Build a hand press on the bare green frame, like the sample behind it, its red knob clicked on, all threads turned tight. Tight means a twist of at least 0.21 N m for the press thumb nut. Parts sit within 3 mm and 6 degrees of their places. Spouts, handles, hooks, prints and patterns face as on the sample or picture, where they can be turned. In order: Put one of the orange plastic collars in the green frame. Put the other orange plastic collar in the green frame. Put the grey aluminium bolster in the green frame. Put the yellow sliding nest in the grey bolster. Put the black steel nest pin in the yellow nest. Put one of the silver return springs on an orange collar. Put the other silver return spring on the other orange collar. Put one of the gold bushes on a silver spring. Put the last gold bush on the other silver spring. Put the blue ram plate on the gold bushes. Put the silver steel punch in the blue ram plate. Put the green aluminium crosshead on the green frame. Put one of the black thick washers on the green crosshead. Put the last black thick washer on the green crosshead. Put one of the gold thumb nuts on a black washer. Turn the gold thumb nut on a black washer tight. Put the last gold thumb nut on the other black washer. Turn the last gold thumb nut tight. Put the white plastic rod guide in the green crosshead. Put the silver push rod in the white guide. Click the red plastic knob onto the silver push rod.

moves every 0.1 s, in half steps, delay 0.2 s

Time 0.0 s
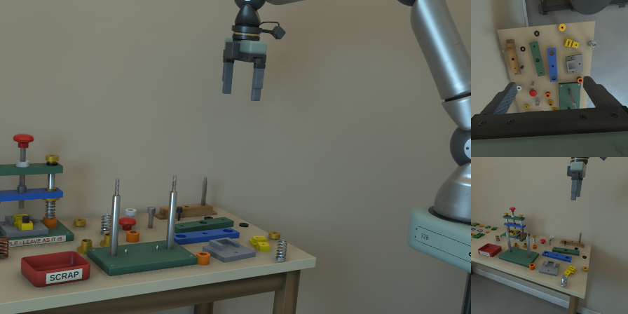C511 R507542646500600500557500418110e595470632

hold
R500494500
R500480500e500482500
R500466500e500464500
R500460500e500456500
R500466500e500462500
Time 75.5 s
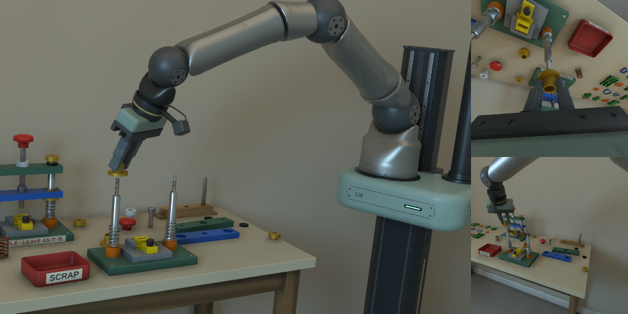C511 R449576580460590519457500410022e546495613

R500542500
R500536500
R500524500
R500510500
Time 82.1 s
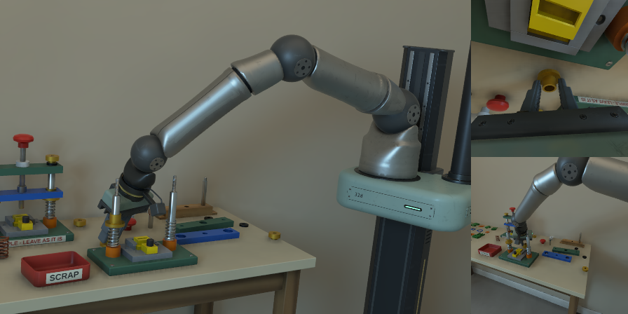C511 R442623608464590525443500418022e532516614

R500500500500500500490
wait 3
R504484499
R508464500500502500500
R520440499500508500500
R531424498500514500500
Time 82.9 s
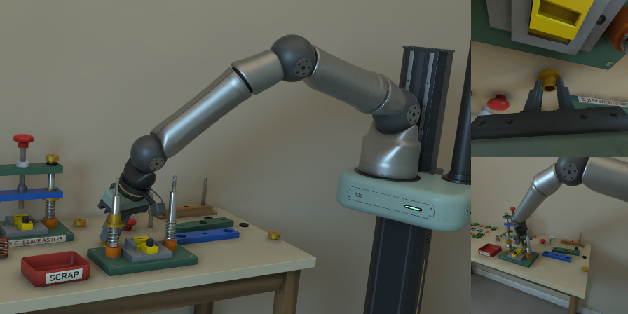C511 R442621608464590525443500418021e534513614

R538412494500516500500
R540410493500516500500e538434504
R537408492500514500500
R537408492499514498500
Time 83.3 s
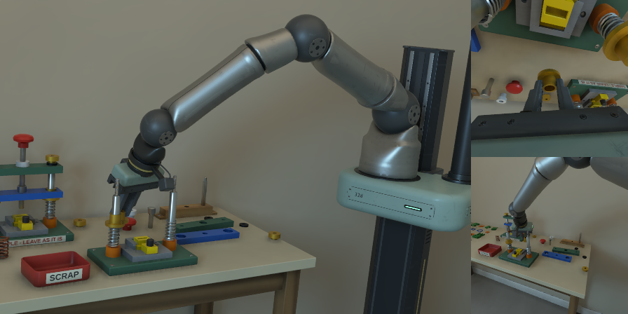C511 R449604607466590528435499424021e542499614

R538408488501512498500
R539412485502512499500
R549428482500514500500
R559448480500516500500
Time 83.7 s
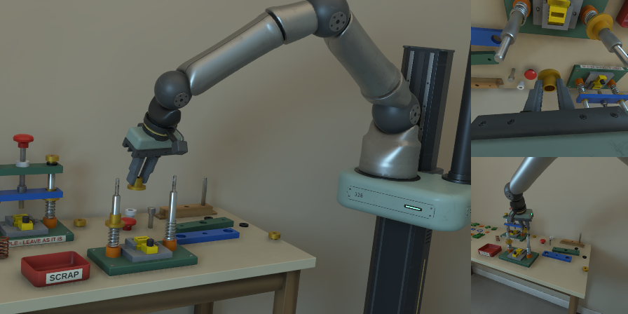C511 R457584605470590531428500430021e551487615

R563476479500516500500
R561498481502516499500
R548508487502512499500
R530508490500508500500
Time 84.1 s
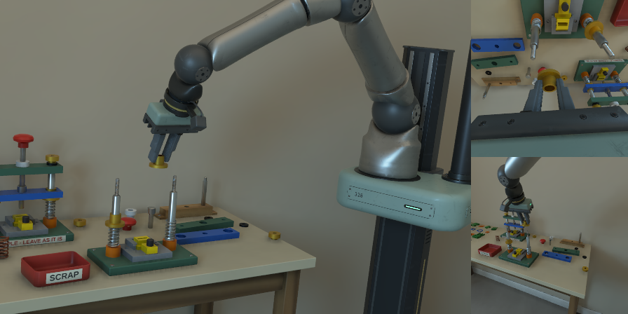C511 R470575600473590534420499439021e561481613

R515506496
hold
hold
hold
